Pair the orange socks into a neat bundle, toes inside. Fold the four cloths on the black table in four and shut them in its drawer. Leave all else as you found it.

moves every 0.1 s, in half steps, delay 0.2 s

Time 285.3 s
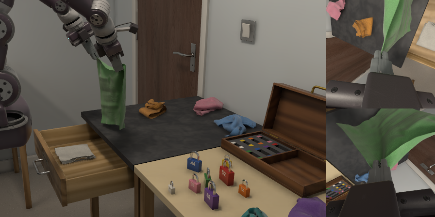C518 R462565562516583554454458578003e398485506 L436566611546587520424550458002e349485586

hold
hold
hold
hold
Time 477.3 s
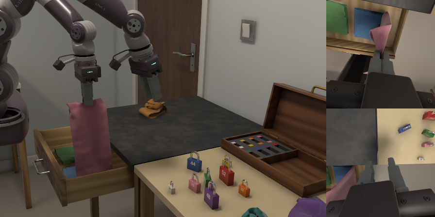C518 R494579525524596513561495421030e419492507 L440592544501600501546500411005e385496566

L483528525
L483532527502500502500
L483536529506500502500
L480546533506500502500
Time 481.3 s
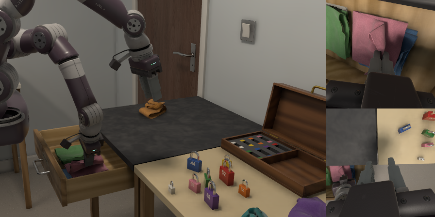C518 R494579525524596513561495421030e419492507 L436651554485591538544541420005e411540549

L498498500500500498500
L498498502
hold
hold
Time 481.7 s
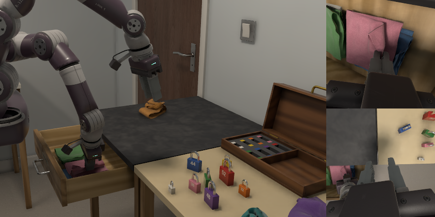C518 R494579525524596513561495421030e419492507 L437654553485591539544542421005e411543548

hold
L500500496490500496510
L502502490482502491521
L501502488478502489500
L503502488477500487500
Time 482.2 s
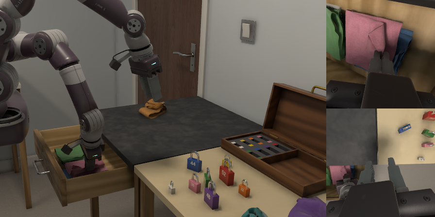C518 R494579525524596513561495421030e419492507 L437654553486592537545539420010e411542549

L505504486478500489500
L505506484480502493504
L503506482480502495500
L503504480480500495500
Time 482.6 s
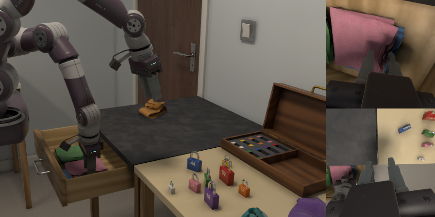C518 R494579525524596513561495421030e419492507 L438655550494597522547522414026e411537552

L503502480482500495500
L503502482488500495500
L503502482490500498500
L503502480490500498497
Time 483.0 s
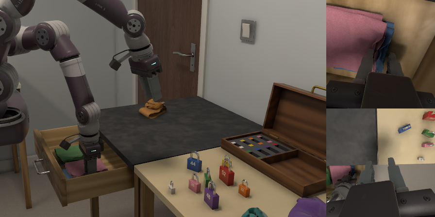C518 R494579525524596513561495421030e419492507 L439656545498600508547508412030e411536554

L503504476
L503504474496500500497
L503504476
L503500480498500498500
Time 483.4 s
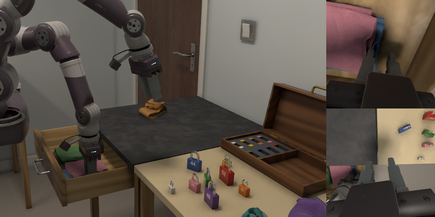C518 R494579525524596513561495421030e419492507 L440658540499600502547502412026e411538552

L505472486
L504440494500500496500
L504414498502500494500
L504400500
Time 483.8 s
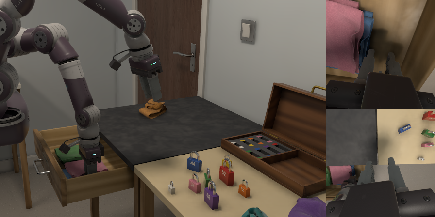C518 R494579525524596513561495421030e419492507 L441656536500600500547500412026e410537551

L504406508502500496500
L503418516504500494500
L501426526504500494500
L500432536504500494503
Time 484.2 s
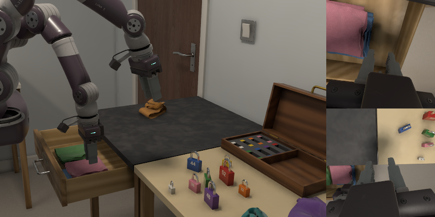C518 R493579525524596513561495421030e419492507 L443634537505600502546499411026e402518555

L500436548504500494500
L497438556504500496500
L497444564504500496500
L497450566504500494500
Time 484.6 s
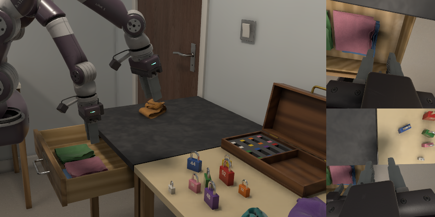C518 R494579525524596513561495421030e419492507 L444620545510599504546499411029e396507562

L496470542
hold
hold
hold
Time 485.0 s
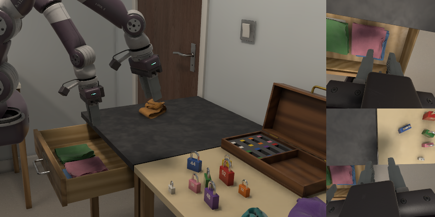C518 R493579525524596513561495421030e419492507 L443611556512599506546499411029e392502567

L509486532504494496500
L519474565506490492500
L525472575504488492500
L527472575504488492503
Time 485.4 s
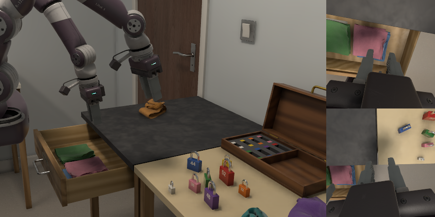C518 R494579525524596513561495421030e419492507 L445610560514599508549500413029e392501570

L527474573506488492500
L527478573506488492500
L527480573506488492500
L529482575508488492500
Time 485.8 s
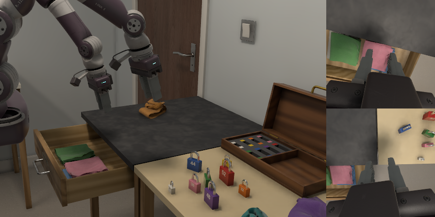C518 R494579525524596513561495421030e419492507 L451605574518598512555500417032e391499576

L529484573508488492500
L531488573506488492500
L531490571506490490500
L531494571506490490500
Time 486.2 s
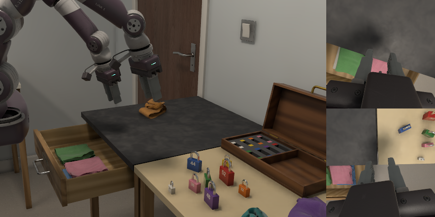C518 R494579525524596513561495421030e419492507 L457602590521596518562501422032e393500582

L533496574506488492500
L535498574508488494500
L535500574508488494500
L537502572508488492500
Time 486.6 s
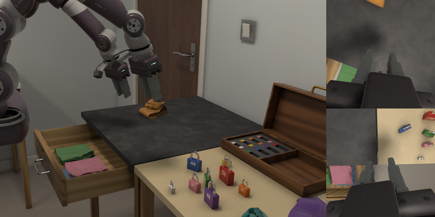C518 R493579525524596513561495421030e419492507 L465600605525594524569500427032e396502588

L537504574508488492500
L537504572508490494503
L539506570508490494500
L541510570508488492500
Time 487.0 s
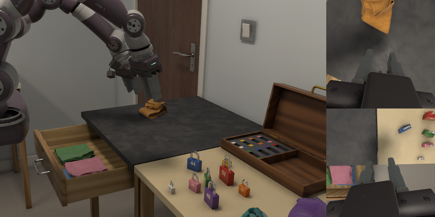C518 R494579525524596513561495421030e419492507 L475602623526591532576501435032e403510595

L541514574506488492500
L541514572506490492500
L543516570508490492500
L545520570508488494500
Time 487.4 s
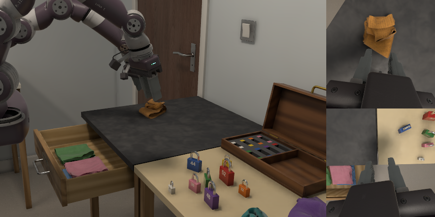C518 R494579525524596513561495421030e419492507 L483604636527589538580501440035e408518600

L545522570508488494500
L543522566508490492500
L526514541
hold
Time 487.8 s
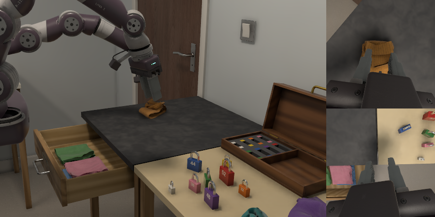C518 R494579525524596513561495421030e419492507 L493608652526586544585501448035e415534607

L498498502502500498500
hold
L498502500
L500518502500494500500
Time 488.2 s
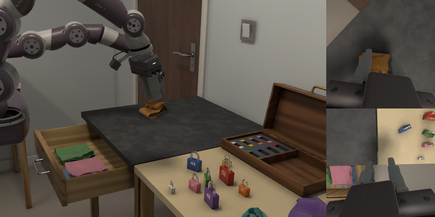C518 R493579525524596513561495421030e418492507 L496610657527584547586500449035e417542609

L504534504500488500500
L502538504500486500500
L500532502500488498500
L498526500500492498500
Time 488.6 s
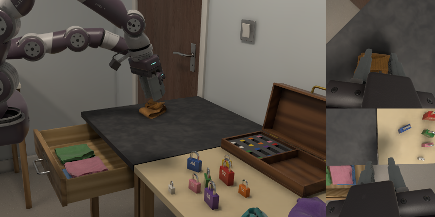C518 R493579525524596513561495421030e419492507 L497614657525584548588500453035e418548609

L496520498
L494516496
L494512494500502500497
L492506490
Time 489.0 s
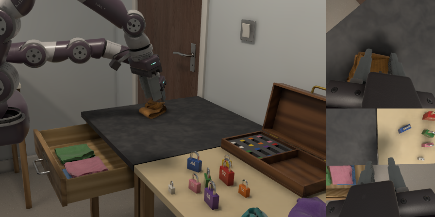C518 R494579525524596513561495421030e419492507 L497621658522584550591500459035e420557608

L493502488500500500496
L491500484
L489500479500500500503
R498498500 L485500473
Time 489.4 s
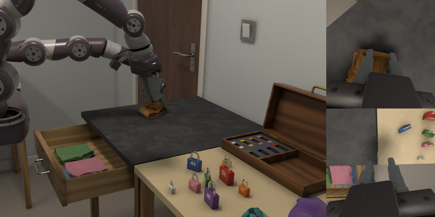C518 R494579525524596513561495421030e419492507 L496623656522584550591500459030e420555608

L485498473
L489498483
hold
hold
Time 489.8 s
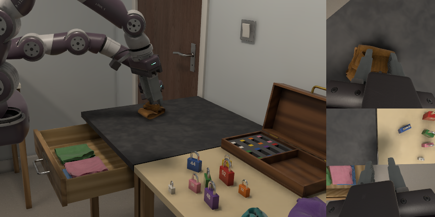C518 R494579525524596513561495421030e419492507 L494623650522584550591500459033e419547605

hold
L498498500
hold
hold
hold
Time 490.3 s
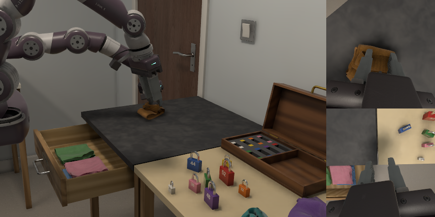C518 R494579525524596513561495421030e419492507 L494623650522584550591500459033e419547605

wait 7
L494488496
L492478490
L491484482
L487496475
L485504469
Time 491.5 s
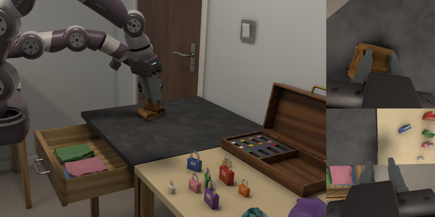C518 R494579525524596513561495421030e419492507 L493621649522584550591500459033e419543603

L483506467
L485506469
L487508473
L489510479
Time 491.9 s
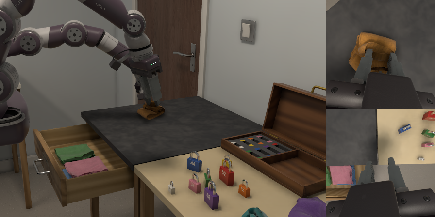C518 R494579525524596513561495421030e419492507 L491622643522584550591500459033e418540601

L491512484
L493514486
L493512488
L494514492
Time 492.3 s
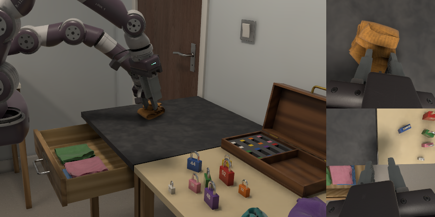C518 R494579525524596513561495421030e419492507 L489625638522584550591500459033e418539598

L494512496
L496508498
hold
hold
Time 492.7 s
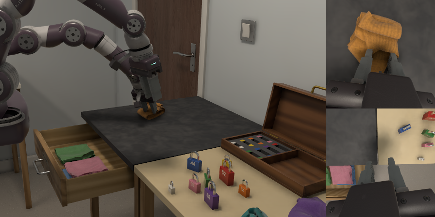C518 R494579525524596513561495421030e419492507 L488628636522584550591500459033e418540597

hold
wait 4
L496484500
L496468500
L496462500
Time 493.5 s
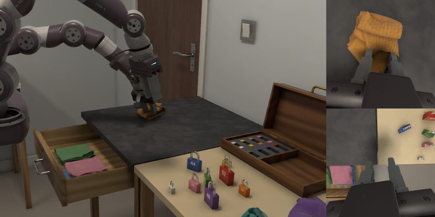C518 R494579525524596513561495421030e419492507 L488628636522584550591500459033e418540597

L496460498500502500500
L492458494496510502500
L484456489494520506500
L473452483492526506500
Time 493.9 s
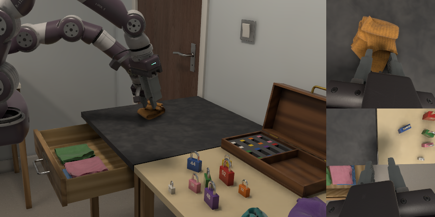C518 R494579525524596513561495421030e419492507 L488621636523584550591500458033e417534597

L465450478492528506500
L455450476492526508500
L449454476492524508503
L447462478490526508500
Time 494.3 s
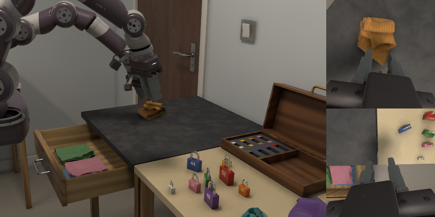C518 R494579525524596513561495421030e419492507 L482609631528588539580501441033e408517597

L445470479490528508500
L443476483492528510500
L441482487494530510500
L436486489495532512500
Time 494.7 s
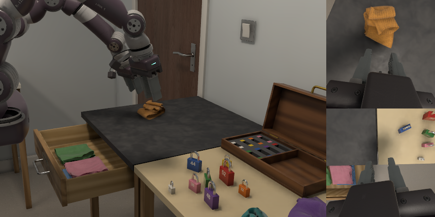C518 R494579525524596513561495421030e419492507 L471602627530591527567500425036e397506598

L430488493495532512503
L426488493493532512500
L422488494493532512500
L418492496495532512500
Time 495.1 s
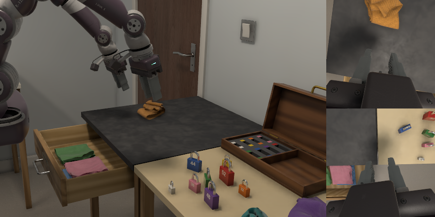C518 R494579525524596513561495421030e419492507 L457599625529594517547502412039e388498599

L414494500495532512500
L410496502493532512500
L412498502495530512500
L444498501498518508500
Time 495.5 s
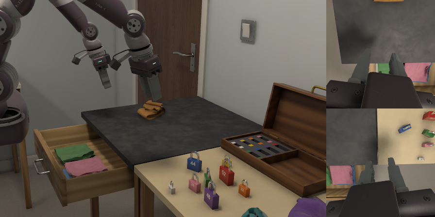C518 R494579525524596513561495421030e419492507 L439597624524597507524501403039e377492600

hold
hold
hold
B501500500
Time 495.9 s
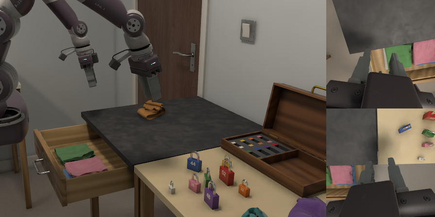C518 R493579525524596513561495421030e419492507 L430596625521598503513500401039e374491600

B509500500
B523500501
B537499502
B546499502
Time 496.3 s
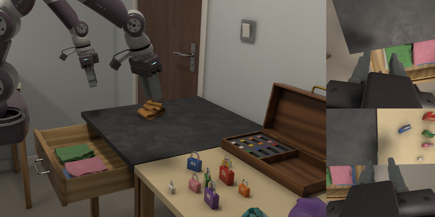C518 R495578526525596513561495421030e423492509 L431596625521598503513500401039e378491603

B550499502
B547500502
B537500502
B521500501
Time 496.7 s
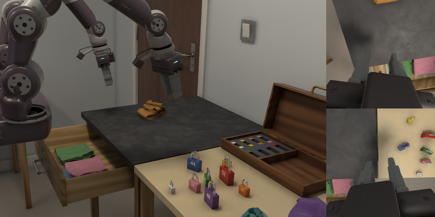C518 R515579537524596513561495421030e442492519 L450597636520598503514500401039e396491612

hold
hold
hold
hold
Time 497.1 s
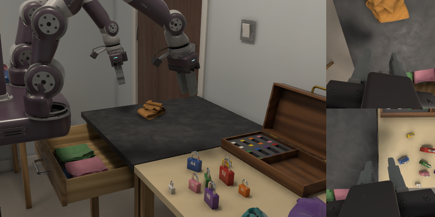C518 R521579541524596513561495421030e446492521 L457597639520598503514500401039e400490614

hold
hold
hold
hold
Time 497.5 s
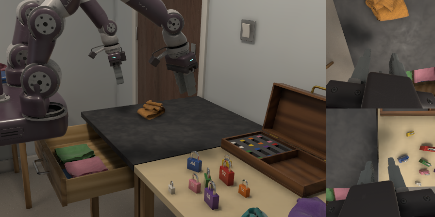C518 R521579541524596513561495421030e447492521 L457597639520598503514500401039e401491615

L524514501506512504509
L552532503510522509517
L564540503512526509500
L562538503514526509525
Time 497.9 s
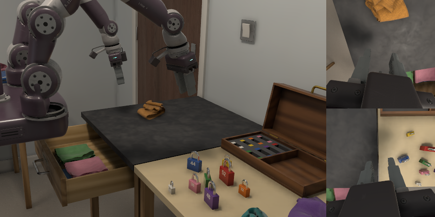C518 R520579540524596513561495421030e446492521 L460599639518598505508503400039e407494616

L560536503514526509500
L560534501514528507533
L560536501512528507500
L562536503512526509508
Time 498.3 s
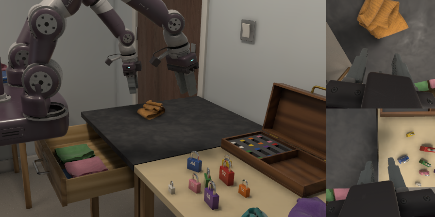C518 R521579540524596513561495421030e446492521 L472607640513599510491511401064e417501617

L562536505514526509500
L558534503514526507500
R498498500 L534520502508516502500
L510506501
